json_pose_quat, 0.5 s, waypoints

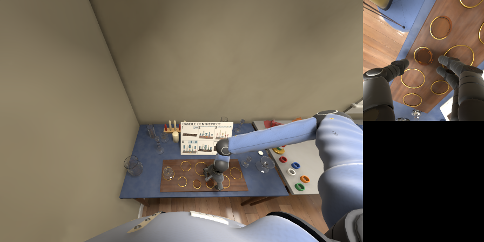R 400 -217 88, -1 0 -100, 88 47 -1, 70, tips 0 -47 177, 15 46 178, -15 45 178. Base. Camera 137 -6 985, 68 0 -74, -1 -100 0
{"arm": {"position": [0.400, -0.217, 0.088], "rotation": [0.005, -0.514, -0.858, 0.001], "gripper": 0.070, "thumb": [0.000, -0.047, 0.177], "index": [0.015, 0.046, 0.178], "middle": [-0.015, 0.045, 0.178]}, "base": [0.000, 0.000, 0.000]}

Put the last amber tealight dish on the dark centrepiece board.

{"arm": {"position": [0.400, -0.214, 0.081], "rotation": [0.004, -0.514, -0.858, 0.001], "gripper": 0.071, "index": [0.015, 0.046, 0.179], "middle": [-0.015, 0.046, 0.178]}}
